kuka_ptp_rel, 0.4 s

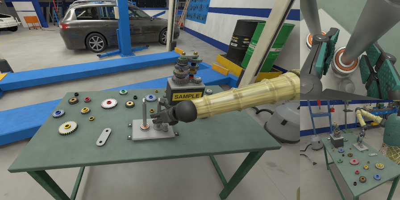R joints 130 56 42 138 -138 -43 -99, 651 -166 96, 68 30 -67, 40 -92 -1, 46. Torso joints 497. Base. Head -11 35. Camera 137 -18 582, 80 -16 -58, -20 -98 0

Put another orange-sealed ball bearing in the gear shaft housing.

PTP_REL {A1 -4.25, A2 -0.12, A3 -0.12, A4 -0.31, A5 -5.83, A6 -0.35, A7 2.91}
GRIP(35.5)
